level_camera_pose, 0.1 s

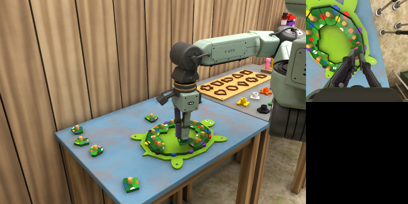R 83 427 704, 0 100 1, 31 1 -95, 11. Base. Camera 497, -1 41 91, 100 3 0
R521607426500600501531501405011 B500500500

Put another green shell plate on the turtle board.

R522610425500600500532500405007
